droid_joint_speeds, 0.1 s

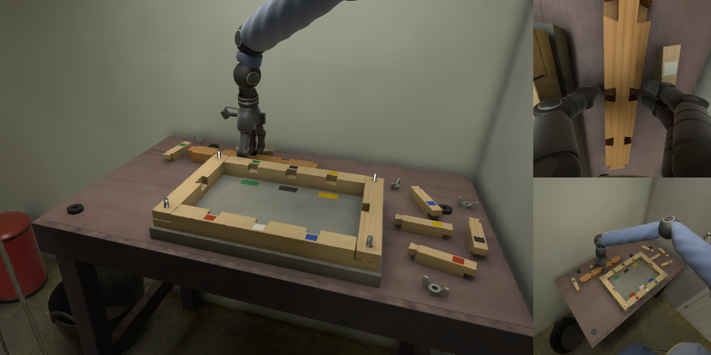R joints 77 34 -103 77 -63 -12 135, 881 -248 36, 13 -1 -99, 99 -3 13, 71, tips 0 -48 177, 15 46 178, -15 46 178. Torso joints 911. Base. Camera -142 -558 499, 87 22 -45, 26 -97 3

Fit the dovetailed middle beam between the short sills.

[-0.01, -0.04, -0.08, -0.04, 0.08, 0.02, 0.01, 0.68, 0.000, 0.000, 0.000, 0.000, 0.000, 0.000, 0.000, 0.000, 0.000, 0.018, 0.000, 0.000, 0.00]
